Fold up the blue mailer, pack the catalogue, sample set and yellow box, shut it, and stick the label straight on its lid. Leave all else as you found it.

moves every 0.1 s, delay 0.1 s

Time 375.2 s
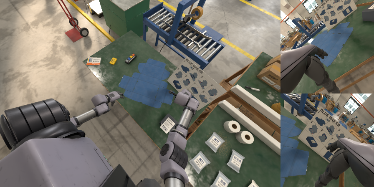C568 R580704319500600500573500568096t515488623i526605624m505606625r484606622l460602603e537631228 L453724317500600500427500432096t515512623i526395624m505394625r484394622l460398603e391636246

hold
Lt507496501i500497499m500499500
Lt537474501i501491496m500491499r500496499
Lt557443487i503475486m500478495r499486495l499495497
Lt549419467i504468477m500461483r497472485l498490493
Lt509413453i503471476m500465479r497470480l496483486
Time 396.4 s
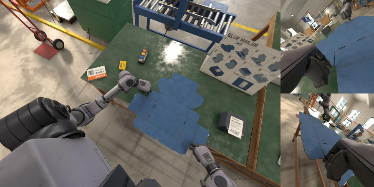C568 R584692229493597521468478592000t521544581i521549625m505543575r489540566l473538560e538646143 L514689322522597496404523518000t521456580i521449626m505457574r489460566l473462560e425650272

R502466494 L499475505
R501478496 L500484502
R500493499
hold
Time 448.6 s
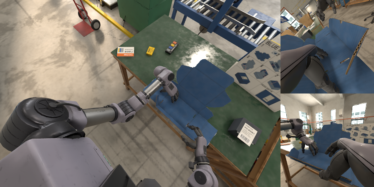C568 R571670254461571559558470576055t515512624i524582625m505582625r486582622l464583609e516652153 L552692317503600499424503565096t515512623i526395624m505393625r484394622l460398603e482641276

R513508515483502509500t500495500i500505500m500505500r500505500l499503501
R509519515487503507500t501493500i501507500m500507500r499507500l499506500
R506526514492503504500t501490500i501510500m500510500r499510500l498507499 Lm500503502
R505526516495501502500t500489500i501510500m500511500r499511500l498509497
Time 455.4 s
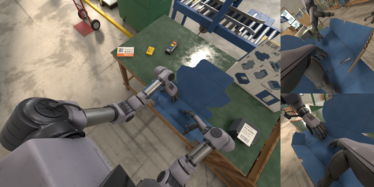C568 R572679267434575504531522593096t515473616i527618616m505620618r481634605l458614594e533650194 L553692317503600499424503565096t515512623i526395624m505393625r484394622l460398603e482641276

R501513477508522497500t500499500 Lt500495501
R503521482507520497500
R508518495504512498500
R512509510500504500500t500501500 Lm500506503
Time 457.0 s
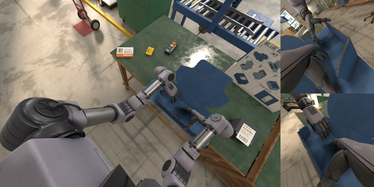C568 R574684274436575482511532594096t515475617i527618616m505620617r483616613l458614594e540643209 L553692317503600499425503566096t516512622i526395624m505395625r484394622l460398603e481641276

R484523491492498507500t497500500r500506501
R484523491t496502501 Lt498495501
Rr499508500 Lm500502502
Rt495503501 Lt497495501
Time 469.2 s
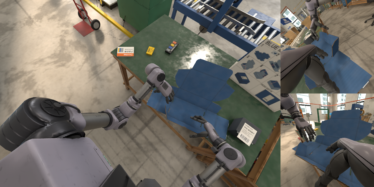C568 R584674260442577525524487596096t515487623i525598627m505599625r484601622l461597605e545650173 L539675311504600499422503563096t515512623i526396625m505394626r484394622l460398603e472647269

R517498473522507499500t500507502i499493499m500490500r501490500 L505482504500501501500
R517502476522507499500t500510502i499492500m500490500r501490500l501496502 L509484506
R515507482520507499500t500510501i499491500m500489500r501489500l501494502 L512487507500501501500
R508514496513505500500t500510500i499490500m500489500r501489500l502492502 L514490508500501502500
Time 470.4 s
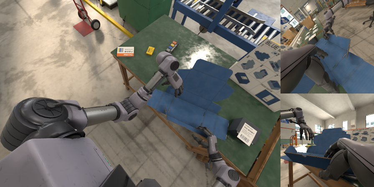C568 R592683254451559564536447577040t515512624i522567626m505567625r487567622l466575609e549647157 L550663318500600499424500565096t515512623i526396625m505394626r484394622l460398603e486638278

Rt500506500i499494500m500495500r500495500l501495500
Rt500506500i499493500m500495500r500495500l501495500
Rt500506500i499493500m500495500r500495500l501495500
Rt500506500i499493500m500495500r500495500l501495500
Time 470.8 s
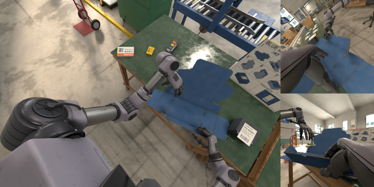C568 R592683254451559564536447577028t515518624i522561626m505561625r488562622l467570609e549647157 L550663318500600499424500565096t515512623i526396625m505394626r484394622l460398603e486638278

Rt500506500i499493499m500494500r500495500l501495500
Rt500506500m500494500r500495500l501495500
Rt500506500m500495500r500495500l501495500
Rt500507500r500496500l501495500
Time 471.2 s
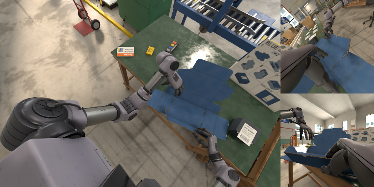C568 R592683254451559564536447577011t515526625i521552625m505553626r489555622l469563609e549647157 L550663318500600499424500565096t515512623i526396625m505394626r484394622l460398603e486638278

Rt500507500l501495500
Rt499506500l501495500
Rt499506500l501495500
Rt500507498i500497499m500497499r500498500l501494500
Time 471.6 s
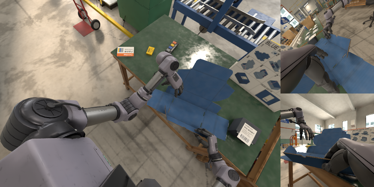C568 R592683254451559564536447577002t515534625i521551625m505551626r489551622l470556609e549647157 L550663318500600499424500565096t515512623i526396625m505394626r484394622l460398603e486638278

Rt502521492i499490496m500493497r500495500l501494500
Rt505533484i499483492m500489494r500494497l501495500
Rt505536480i499482490m500488492r501492496
Rt506537480i498481490m500487492r501492496l500496499
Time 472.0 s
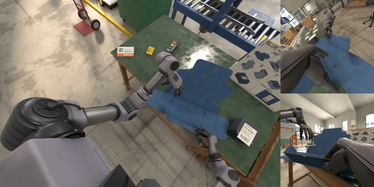C568 R592683255451559564536447577000t515537624i521549625m505550626r489550623l471550610e549647157 L550663318500600499424500565096t515512623i526396625m505394626r484394622l460398603e486638278

Rm500487493r501493497
Rl500497499
Rl500497499
R494501501500503501500 L499500499
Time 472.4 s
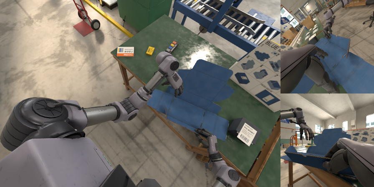C568 R592683255451559564535447577000t515538624i521549625m505549626r489550622l472549610e549647157 L550663318500600499424500565096t515512623i526396625m505394626r484394622l460398603e486638278

R483501503500507501500
R474502504500510500500
R472502505500511500500
R473501505500512501500t506536481i498480490l499499499
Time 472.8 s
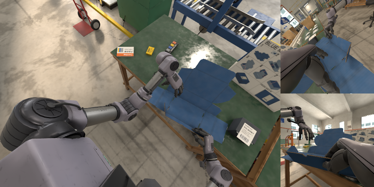C568 R586683256456559568542446573000t515538624i521549625m505549625r489549622l472548609e540649153 L550663318500600499424500565096t515512623i526396625m505394626r484394622l460398603e485638278

R473501505500512501500l499499500
R473501505500511501500m500488493l499499500
R474501505500511501500l498500500
R474501506500511500500l498499500
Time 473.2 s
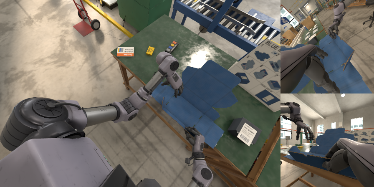C568 R576683258468559574554447565000t515537624i521549625m505549625r489548622l472548609e522651152 L550663318500600499424500565096t515512623i526396625m505394626r484394622l460398603e485638278

R473501506500511500500l498499500
R480501504500509501500
R490501502 L500500500
hold
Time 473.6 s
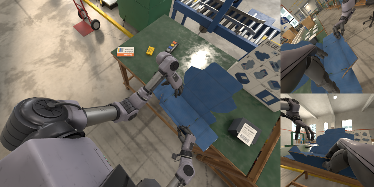C568 R566683260480559579564447556000t515537624i521549625m505549625r489548622l472547609e502651157 L550663318500600499424500565096t515512623i526396625m505394626r484394622l460398603e486638278

hold
hold
hold
hold
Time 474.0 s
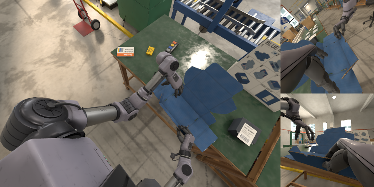C568 R565683260480559579564447556000t515537624i521549625m505549625r489548621l472547609e501650157 L550663318500600499424500565096t515512623i526396625m505394626r484394622l460398603e485638278

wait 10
R500500500500496500500
R501500501500492500500
R502500501500490500500
R502501501500491500500t505536481i498479489m500489494r500497499l500499499
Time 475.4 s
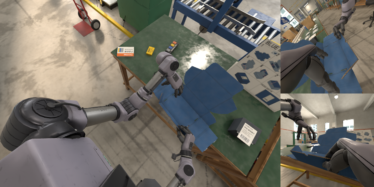C568 R565683261477559578561447558000t515537624i521550625m505549625r489547621l472547609e505651156 L550663318500600499424500565096t515512623i526396625m505394626r484394622l460398603e486638278

R501501500500494500500
R500500500
hold
hold
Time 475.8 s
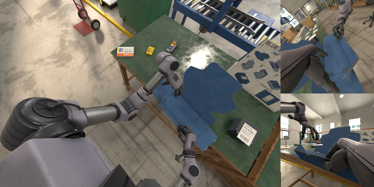C568 R566683261470559575555446564000t516537624i521550625m505548625r489546621l472546608e510652155 L550663318500600499424500565096t515512623i526396625m505394626r484394622l460398603e485638278

hold
hold
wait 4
R500501501500493501500t504536481i498478488m500490495l499501500
R500501502500487501500
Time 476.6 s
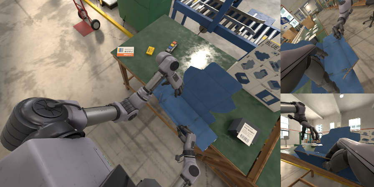C568 R565683261469559575554447565000t516537624i521550625m505548625r489546621l472546608e510652155 L550663318500600499424500565096t515512623i526396625m505394626r484394622l460398603e486638278

R501500502500490500500
hold
hold
hold
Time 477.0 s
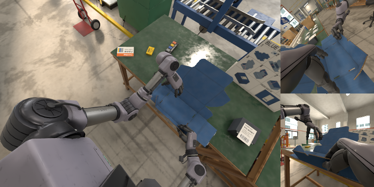C568 R565683261460559571546446571000t515537624i521549625m505548625r489546621l472547608e517652156 L550663318500600499424500565096t515512623i526396625m505394626r484394622l460398603e485638278

hold
R500500500
hold
L500501500
L501516499
L502537498500499500500
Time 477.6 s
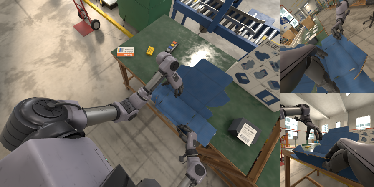C568 R565683261460559571546447571000t515537624i521549625m505548625r489547621l472547608e517652156 L550663318500600499424500565096t515512623i526396625m505394626r484394622l460398603e486638278

L502547497
L502546498500499500500
L501538499
L501527500501499499500
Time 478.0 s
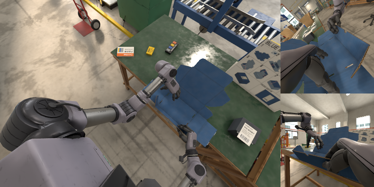C568 R565683261460559571546447571000t515537624i521549625m505548625r489547621l472547608e517652156 L551682317499600499423500564096t515512623i526396625m505394626r484394622l460398603e483640276

L500523500
Rt503532485i498480490m500491495r500498499l499501500 L500521500
Rt501516495i499491496m500496498r500499500 L500514499
Rt500499500i500501500m500499500r500501500l500499500 L498511499m500499501
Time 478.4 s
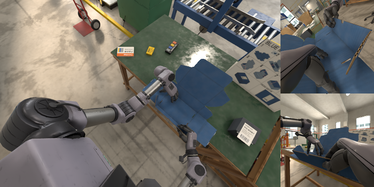C568 R565683261460559571546446571000t515537624i521549625m505548625r489547621l472547608e517652156 L552692317501600499423501564096t515512623i526396625m505394625r484394622l460398603e482641276

Rm500501500l500500501
Ri500501500m500501500r500501500l500501500
Rt500501499i500501500m500502500r500501500
Rt500499500i500502500m500502500r500502500l499503500 Lm500499502
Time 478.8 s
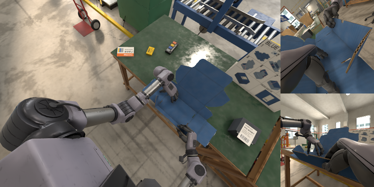C568 R565683261460559571546447571001t516534625i521551625m505549625r489548621l472548609e517652156 L552692317502600499423503564096t515513623i526396625m505394624r484394622l460398603e481641276

Rt500496499i501508500m500507500r499507500l498507500
Rt499492500i501511500m500512500r499513501l498512501
Rt499491500i501512500m500512500r499516501l497514501 Lt499499500m500498502
Ri501510500m500511500r499509500
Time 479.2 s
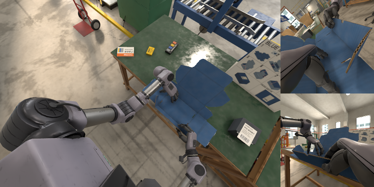C568 R565683261460559570546447571011t515530624i521558625m505557625r489555621l470555609e517652156 L552692317503600499423503564096t515513623i526396625m505394625r484394622l460398603e481641276

Rt500497500r499507500l498508500 Lm500498502
Rt500501500
hold
Rt500501500i500501500m500501500r500502500l500502500
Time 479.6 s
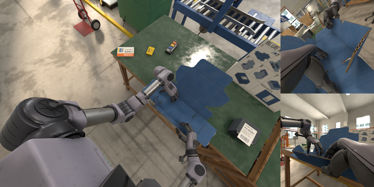C568 R565683261460559571547447571027t515525624i522567625m505567625r487567622l468567609e517652156 L552692317503600499423503564096t515512623i526396625m505394625r484394622l460398603e481641276

R502495493t500497500i500504500m500504500r500504500l499504500
R505488486t500499500i500501500m500501500r500501500l500501500
R508484480t500496500i500503500m500503500r500504500l499503500
R508483480t500499500i500501500m500501500r500501500l500501500 Lt499499500
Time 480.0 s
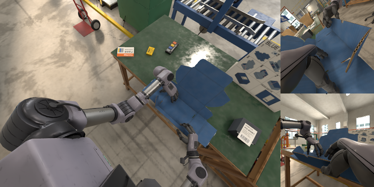C568 R566682259460559571547447571030t515524624i523570625m505570625r487570622l467571609e518651152 L552692317503600499423503564096t515512623i526396625m505393625r484394622l460398603e481641276

R507483480t500496500i500504500m500504500r500504500l499504500 Lt499498500
R507484481t500493500i501507500m500507500r499507500l499507500 Lt499497500
R505488487t500492500i501507500m500508500r499508500l498508500 Lt499496500
R502495494l499505500 L500510498t499496501
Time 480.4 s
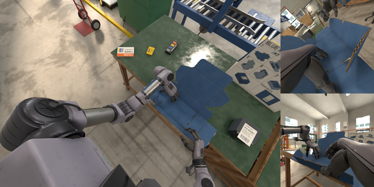C568 R570673250460559570546447571039t515520624i523574625m505574625r487574622l466575609e524647140 L552692317503600499423503564096t515512623i526396625m505393625r484394622l460398603e481641276

hold
Lt499495501
hold
Lt499496501
hold
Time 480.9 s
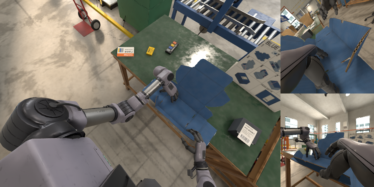C568 R570672249460559571547447571049t515515624i523579625m505579625r486580622l465580609e525646138 L552692317502600499424503564096t515511623i526396625m505392625r484394622l460398603e481641276

R501500498
Lm500500502
R501500498 Lm500500501
hold
hold
